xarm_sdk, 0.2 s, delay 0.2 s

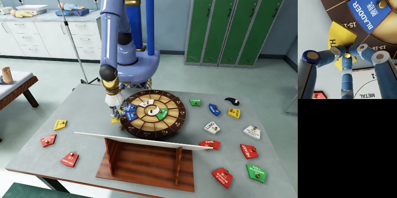R 485 66 78, 0 0 -100, 63 78 0, 7, tips 0 -11 146, 10 6 147, -10 5 147. Base. Camera 1004 338 659, -74 -15 -65, -17 98 -3
arm.set_servo_cartesian([484.7, 66.1, 78.3, 179.8, -0.2, 141.0])
arm.set_gripper_position(40)
arm.move_thumb(0.0, -11.2, 146.4)
arm.move_index(9.9, 5.6, 147.0)
arm.move_middle(-10.2, 5.3, 147.0)
base.move(0.0, 0.0, 0.0)

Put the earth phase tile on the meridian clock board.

arm.set_servo_cartesian([414.9, 141.9, 78.9, 179.9, -0.9, 157.5])
arm.set_gripper_position(0)
arm.move_thumb(0.0, -2.9, 142.1)
arm.move_index(-2.0, -0.8, 140.0)
arm.move_middle(1.2, -1.0, 139.9)
base.move(0.1, 0.0, 0.0)
